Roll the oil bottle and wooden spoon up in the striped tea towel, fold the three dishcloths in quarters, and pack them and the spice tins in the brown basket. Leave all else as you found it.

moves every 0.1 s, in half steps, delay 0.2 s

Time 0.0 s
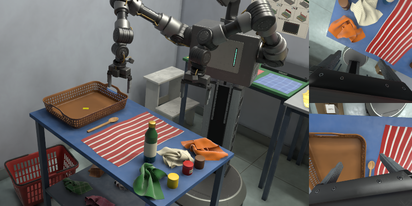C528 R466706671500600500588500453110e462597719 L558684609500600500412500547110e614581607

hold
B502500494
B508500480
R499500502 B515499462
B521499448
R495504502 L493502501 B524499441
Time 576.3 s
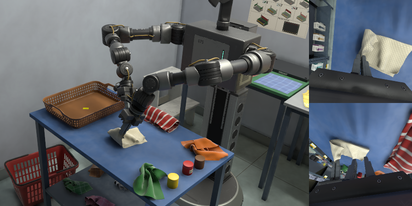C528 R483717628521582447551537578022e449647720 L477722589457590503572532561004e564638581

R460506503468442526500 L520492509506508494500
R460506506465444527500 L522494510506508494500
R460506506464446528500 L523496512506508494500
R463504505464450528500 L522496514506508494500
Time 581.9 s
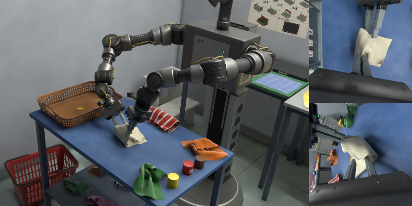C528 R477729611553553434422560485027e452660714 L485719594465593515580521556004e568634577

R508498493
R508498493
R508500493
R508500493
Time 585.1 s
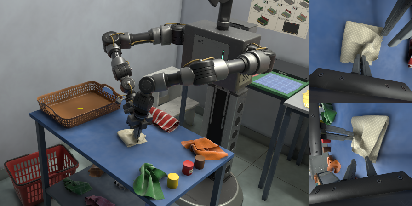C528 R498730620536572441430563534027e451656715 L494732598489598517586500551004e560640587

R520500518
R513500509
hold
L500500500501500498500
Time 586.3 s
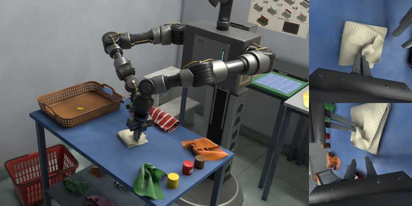C528 R503730624536572441430563534027e451658717 L494735598490598518586500551004e559642588

hold
hold
L500502500
L500504500
hold
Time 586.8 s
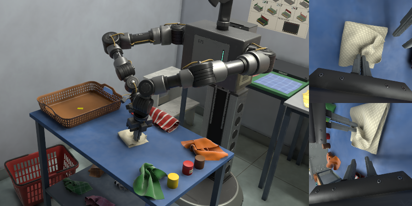C528 R503730624536572441430563534027e451658717 L494735598490598518586500551004e559642588

hold
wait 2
L504502500500500500536
L509502505
L512500507
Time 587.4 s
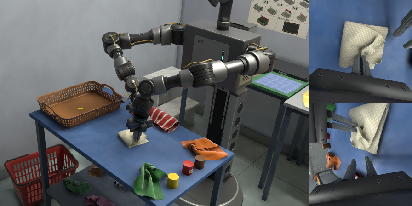C528 R503730624536572441430563534027e451658717 L494736598490598518586500551004e559643588

L512498507
L512498507
L512500507
L509502505
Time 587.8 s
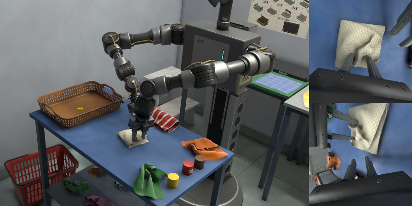C528 R503730624536572441430563534027e451658717 L496736600490598518586500551040e561642586

hold
L501504503
hold
L500502500
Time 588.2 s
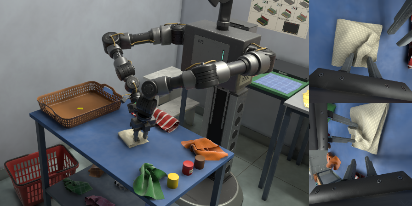C528 R503730624536572441430563534027e451658717 L498736600490598518586500551040e562642584

L500502500
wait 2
L500490500
L500482500
L500478500
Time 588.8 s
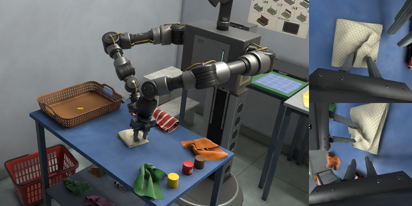C528 R503730624536572441430563534027e451658717 L498737601490598518586500551040e562643584

L504476497
L512466482
L519456465
L523454458
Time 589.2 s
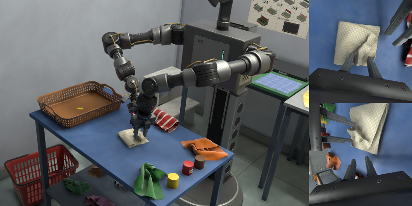C528 R503730624536572441430563534027e451658717 L498732601490598518586500551040e562640583

L525454457500500500500
L525454457
L521456461
L512472477
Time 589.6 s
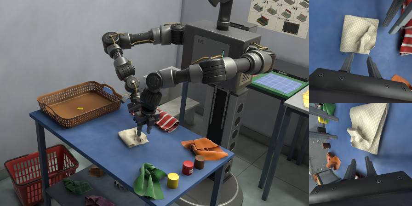C528 R503730624536572441430563534027e451658717 L502723592490598518586500551040e568632577

L505490491
hold
hold
R500500500500500500510 L529494493500494500486
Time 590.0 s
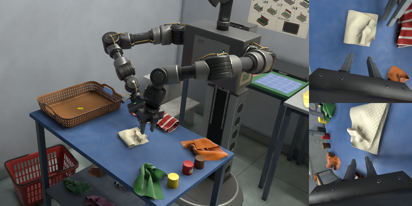C528 R503730624536572441430563534027e451658717 L505717587490598518586500551040e572628574

L558488486501488498500
L569482481501484498500e562478452
L569484481503484499500
L567484481503486499500
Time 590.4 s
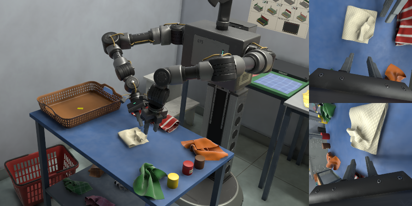C528 R503730624536572441430563534036e451658717 L511715585489598517584499555038e578627569

R499498502503500499500 L566484483501486498500
R504486500511506497500 L567484481501486498500
R512476499516514495500 L567484481502486496500
R513470500520516493500 L569484481502486496500
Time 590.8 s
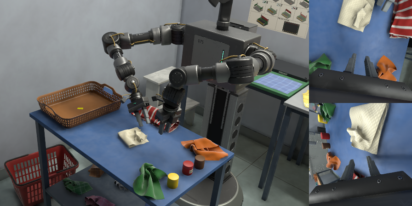C528 R503730624536572441430563534037e451657717 L526712581488598517577499564026e592624559

R512470502522516493500 L566486483503484499500
R513470500522516493500 L558494486506480501500
R519472499522514493500 L551500486511476501500
R533476488517506498500 L546504486512474502500e568512480
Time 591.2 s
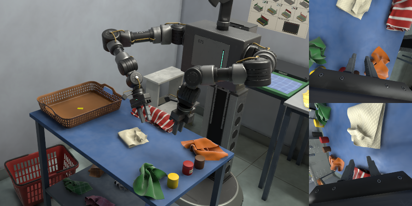C528 R505724624534578448438560550037e451651711 L540709577487598516569497572026e607622553

R551480477513498505500 L545506488514474503500e571514482
R559482470511494506500 L543506487514474503500
R562482470511494506500 L546506486514474503500
R561484471510494507500 L546504486513474505500
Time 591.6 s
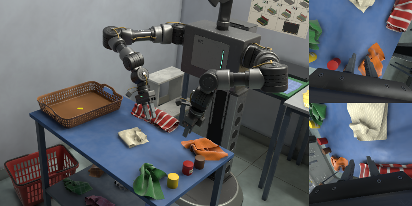C528 R512719622532584456441554560037e453644699 L550709574481596522554492583026e621625548

R561482471510494507500e545462415 L545504488513472505500
R561482471511494506500 L543504487514472503500
R557484474511494506500 L541504488512476502500
R535490485 L524502493508486502500
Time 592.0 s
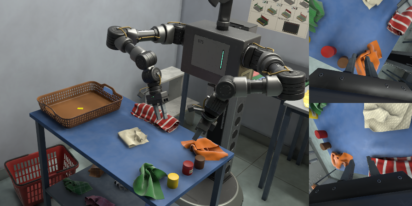C528 R526715615530588464436546561037e462637681 L560710571474593527537484592026e638630546

L508500498
hold
hold
hold
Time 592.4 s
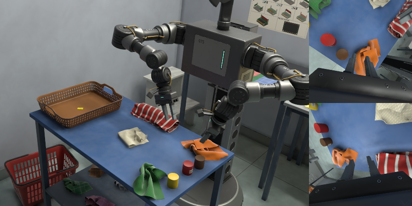C528 R534713612528591469433542562037e468633671 L566711569469590529526479594026e647633546

hold
R504500497
R503500499 L500500500
L500500500
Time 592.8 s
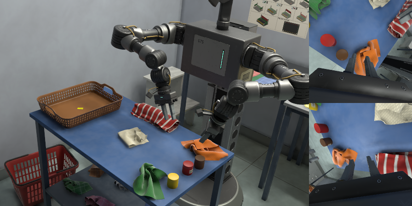C528 R533713612528591469434542562037e468633672 L566711570469591529526479594026e647633546

hold
hold
R511504497498486508500 L500492496501506510503
R519512494497474514500 L499484490502514522500
